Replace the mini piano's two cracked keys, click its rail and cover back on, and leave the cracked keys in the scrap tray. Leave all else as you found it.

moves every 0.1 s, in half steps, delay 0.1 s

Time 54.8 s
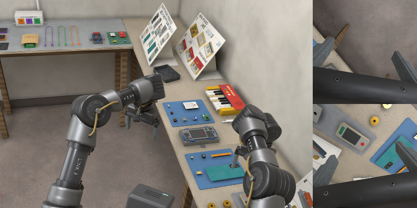C535 R602712458500600500411500545110e586653396 L502712502500600500411500546110e463647451

hold
R500496500 L500496500
R500486500e500486500 L500486500e500488500
R500472500e502472500 L500474500e498472500
R500458498e502458500 L500460498e498458502
R500448498e494454502 L500448498e504452498
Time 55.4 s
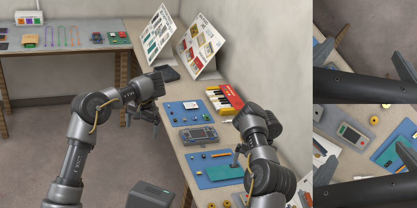C535 R602708458500600500411500545110e585650396 L502708502500600500411500546110e463644451

R500442500e488452502 L500442500e508450494
R500444502e488452502 L500442500e508450494
R500450500e494454500 L500450500e502454498
R500458500e502456500 L500456500e498456502
R500458500e504454500 L500458500e498456502
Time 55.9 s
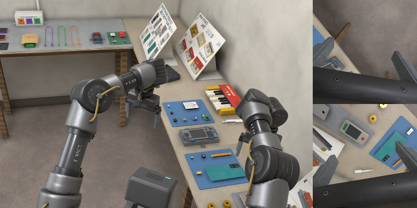C535 R602695458500600500411500545110e583639396 L502695502500600500411500546110e464632450

R500456500e504454500 L500456500e498454500
R500450500e498452500 L500452500e500452498
R500452498e500454500 L500452498e500454500
R500454498e500456500 L500452498e500456500
R500456500e500456500 L500456500e500456500
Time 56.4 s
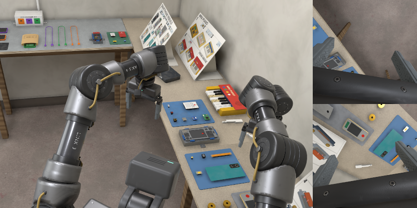C535 R602684457500600500411500545110e584627396 L502684502500600500411500546110e464621450

R500456500e500456500 L500456500e500456500
R500456500e500456500 L500456500e500456500
R500462500e508456498 L500462500e496458504
R500472500e516462499 L500472500e490464508
hold
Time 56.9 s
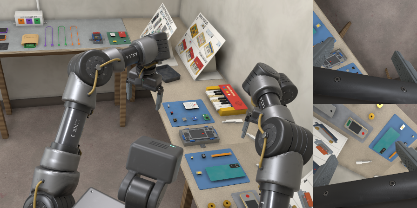C535 R602673458500600500411500545110e584616396 L502673502500600500411500546110e464610451

R500496500
hold
hold
hold
R494516498500490500500e518496491 L510510490502510500460
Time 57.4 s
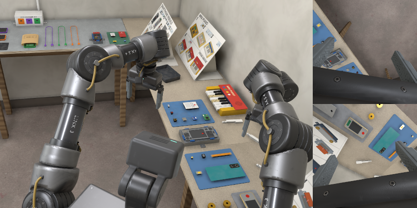C535 R602673458500600500411500545110e586614396 L502673502500600500411500546110e463607451

R484538499500476500500e537494483 L523526481506524500460e478496501
R472568499500458500500e551496478 L541548468508540498460e468500507
R462586500500446500500e551506482 L556560456512552496460
R454604498502438500500e552524498 L566572447512562494460
R450612500502432502500 L570578443514568493460
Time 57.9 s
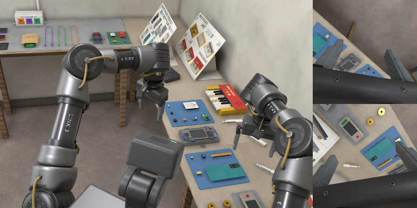C535 R596687457501600499401501517110e594614393 L511683495502600507428497570071e459608453

R450616500500430502500 L574582443512570491460
R450616500500430500500 L576584441512572489460
R448618500500428500500 L577584439510572488463
R450614498502430502500 L577582437509572486500e525536523
R454610498500434502500 L577582437507570486500e533540523
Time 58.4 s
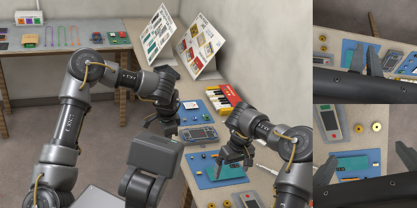C535 R583716457501600500409500458110e600625398 L529703480515598512480491598001e459615459

R462598498500440500500e495556532 L577582437507570484500e537546526
R472578499500454500500 L577584435505570484500e539556528
R482556499502468500500 L575584435503572484500e543562526
R494528500502484500500 L568580441501568484500e543566524
L558574448501560486500e539562520
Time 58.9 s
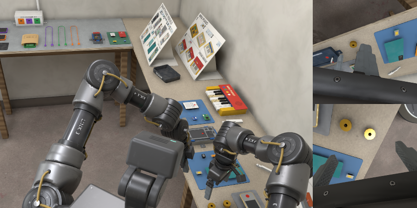C535 R576736457500600500434500425110e599637405 L548724464532595501537486592000e469627464

L542562464498546488500e529554517
L525548477498532492500
L510526492498518496500
R498500500
hold
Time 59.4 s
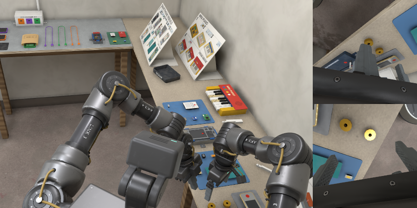C535 R576736457500600500435500424110e599637406 L556735458537592489562484577000e476638468

hold
hold
B501500502
B505500507
B511500514
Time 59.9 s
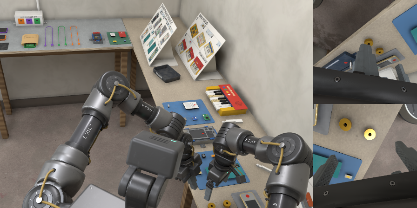C535 R575736458500600500435500424110e599637406 L555735458537592490562484577000e476638468

B516500522
R500502506 L498502504 B522501530
B527501538
B532501543
R498500500 B537502550
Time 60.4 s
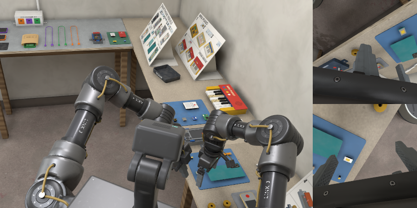C535 R567736476500600500443500418110e596637424 L547735474538592494553484583000e467638474

B541502556
B545503561
B548503566
R496500502500498500500 L496500502 B551503570
B554504573
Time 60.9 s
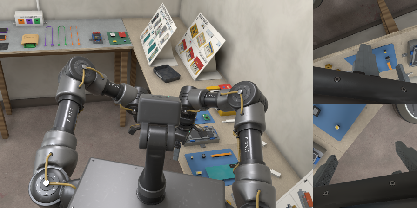C535 R542736511500600500464500407110e583637465 L523735504538592502533484593000e446638486

L498500500502498500500 B557504578
B559504579
B560505581
B560505583
B560505581
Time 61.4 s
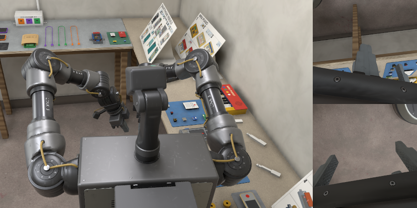C535 R498737546500600500494500400110e551637514 L482736534535592515502483599000e415638494

B562505582
B559505580
B559505580
B557505577
B554504572
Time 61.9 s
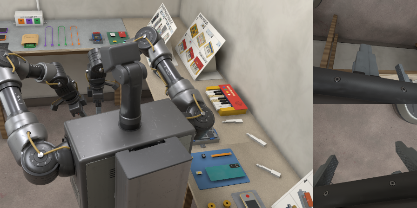C535 R444736567500600500525500403110e505637553 L432736551529592525472483595000e381638492

B551504568
B548504564
B545503560
B541503554
R502500500 B535503548
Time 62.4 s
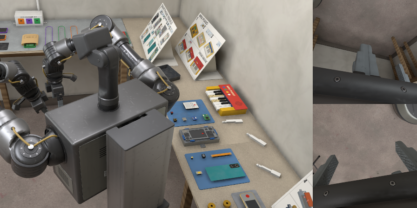C535 R397736572500600500549500413110e458637574 L390736553522592532449483585000e355638483

B531502541
L504496498 B526502533
B521502526
B516501518
R504498500 L504498500500502500500 B510501511
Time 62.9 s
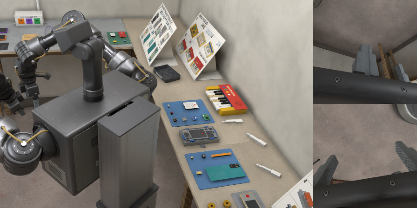C535 R371737569500600500561500421110e428637580 L366735549517592535438483576000e341638473

R504498502500502500500 B504501505
L506498500 B502501501
B503501496
B505501490
B508501482
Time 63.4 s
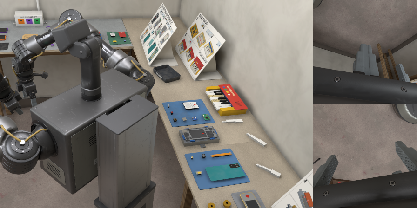C535 R369736570500600500560500420110e424637582 L365735550518592535438483577000e338638474

B511501475
R502500502 B514501468
L502500502 B516500462
B518500455
B521500450
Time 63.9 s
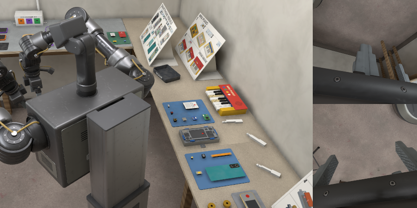C535 R374736584500600500552500415110e429637589 L368735565521592533446483582000e334638489

R502500502 L502500502 B524499444
B525499436
B527498432
B530498428
R502500500 B532498424
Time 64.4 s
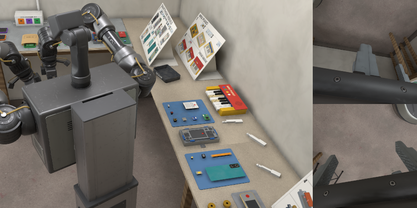C535 R389736609500600500535500406110e443637603 L379735592527592528463483591000e331638522

B533497422
B534497418
L504498502 B536496416
R504500500 B538496414
R504500502 B539496414
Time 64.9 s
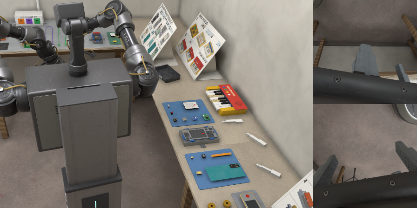C535 R418736639500600500508500400110e468637618 L403735625534592519489483598000e338638570

B539495414
B539495413
B540495414
B542495414
B542495414
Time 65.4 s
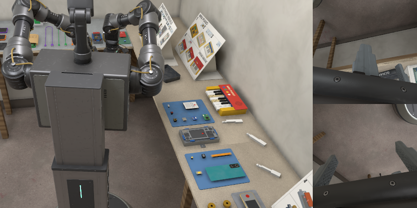C535 R461736662500600500475500403110e501637626 L443735654538592508521483596000e363638622

B541495417
B541495417
L500498496 B541495418
B539496420
B539496422
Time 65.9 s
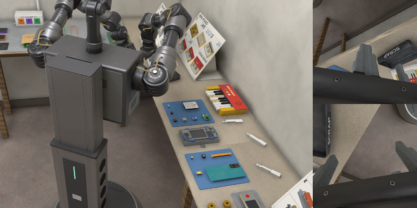C535 R510736671500600500445500416110e536637624 L490735669538592495551483584000e404638665

B538496422
B537496423
B536496425
B535496428
R500500500 B533496433
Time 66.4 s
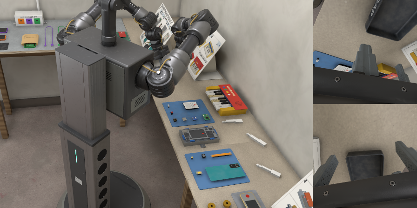C535 R555736665500600500423500437110e566637612 L535735669535592484574483565000e453638691

B531497438
B530497443
L496498500 B528497446
B526497450
B524498456
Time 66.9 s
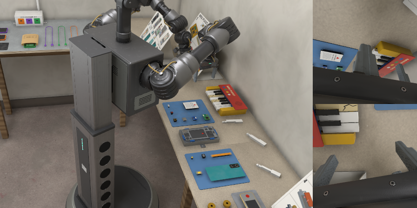C535 R589736649500600500409500458110e587637594 L571735658530592475588483544000e498638700

R498498500 B522498462
B519498465
B517499470
B515499474
B512499476
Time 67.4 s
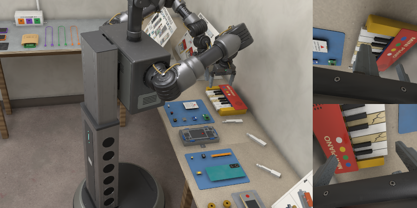C535 R608736636500600500404500473110e598637581 L592735647526592471594483530000e528638700

L500500502 B509499482
R496498502 L496498502 B507499486
B505499490
hold
hold
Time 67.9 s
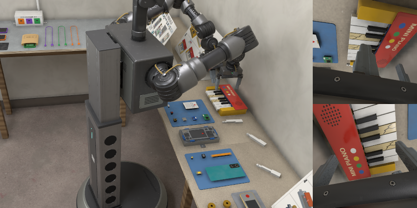C535 R615736631500600500402500478110e603637576 L599735643524592470595483525000e540638699

hold
hold
L500500500
hold
hold
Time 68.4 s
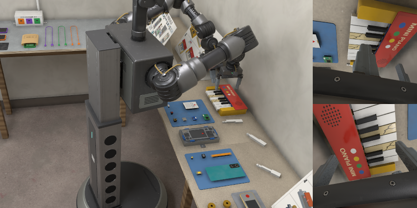C535 R615736631500600500402500478110e603637576 L599735643524592470595483525000e541638699

hold
R509510512500498500500 L508510512500498500500 B500500500
R523524525500496500500e499534526 L515522525
R531544535500496500500e501558536 L523540533500496500500
R530554537500496500500e500570538 L523550533e507548516
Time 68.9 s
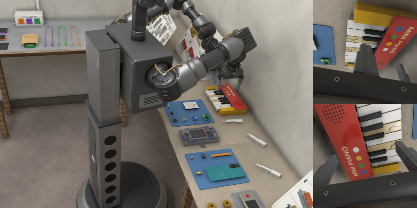C535 R618739633500600500403500477110e602640578 L601738646524592470595483525000e541640700

R521552525e503564526 L513548521e507554516
R510542508 L504538508500498500500
R500528500 L500524498
R498514498 L500512496
L500504498
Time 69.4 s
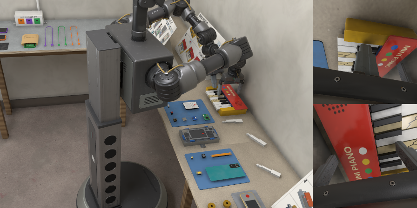C535 R621750638500600500403500475110e603653583 L603747649524592470595484527000e543650702

hold
hold
R500498500500500500460
R500498500500500500460
R500500500500500500460
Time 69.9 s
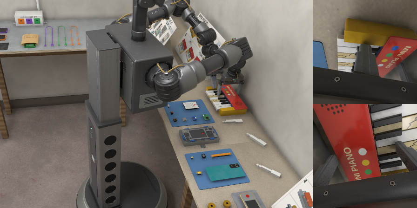C535 R621750638500600500403500475110e603653583 L603748649525592470595483527000e543651702

R498500500500500500460
R496500500500500500460
R496500498500500500460
R498500500500500500490
R498500500500500500490
R498500500500500500490
hold
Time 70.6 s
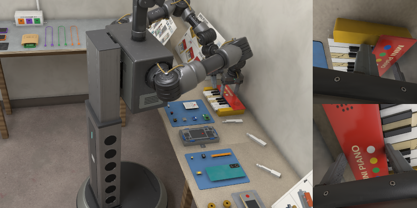C535 R621750638500600500403500475073e603653583 L603748649525592470595483527000e543651702

L500502500
L498506500
L500514498
L502522496
L502524496
R500500500
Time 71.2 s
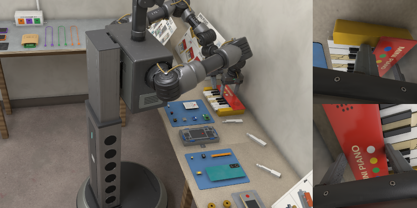C535 R621750638500600500403500475073e603654583 L603749649525592470595483527000e543652702

hold
hold
hold
R504500500
R504494500
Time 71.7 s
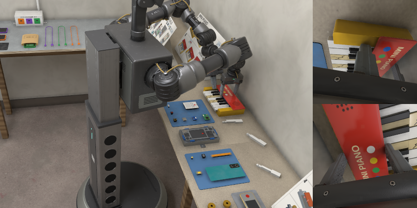C535 R620750638500600500403500475073e603653583 L603749649525592470595483527000e543652702

R504490500
R504488500
R504488500
R504488500
hold
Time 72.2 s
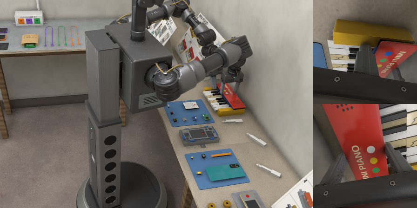C535 R621747637501600500403501475073e603652583 L603749649525592470595483527000e543652702

R504498500
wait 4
R506504502
R508504502
hold
hold
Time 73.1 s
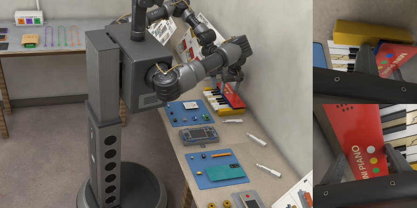C535 R621746638500600500403500475073e603651583 L603749649525592470595483527000e543652702

hold
R504482500 L500512498
R504464494 L500500500
R503452466 L500498500
R499456432
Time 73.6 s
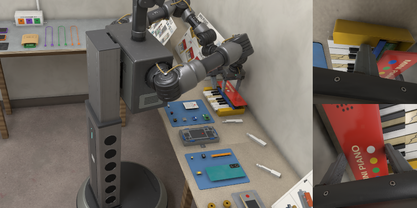C535 R622742637500600500403500475073e603649582 L603749649524592470595484527000e543652702

R498470402
R499490386e538470395
R499506380e534480393
R499512380e530488393
R497516382498496502500e524494397
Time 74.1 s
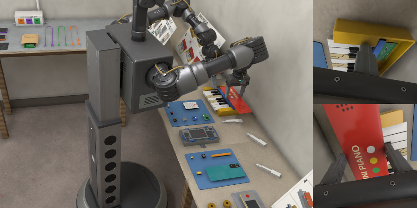C535 R621738612501600500403501475073e611640559 L603749649525592470595483527000e543651702

R497516382498490500500
R495518382500486500500e519514387 L498500500
R493520384500484502500e517528383
R491522382498484502500e509524386
R487522383498482500500e501526388
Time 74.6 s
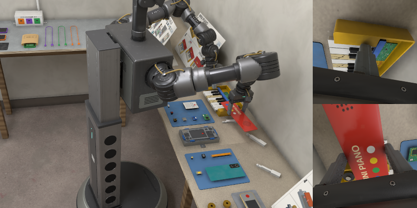C535 R620742583500600500406500466073e616642532 L603749649525592470595483527000e543651702

R485518383500482500500e493532382
R485520387500482500500
R488536401498484500500
R491554422498486500500e491558428
R494558456
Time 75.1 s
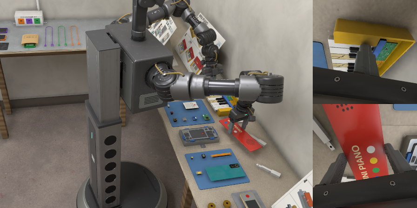C535 R617749556500600500412500452073e614649504 L603748649525592470595483527000e543651702

R499550482500496500500
R500532498
R500516500
hold
R500502500500500500517
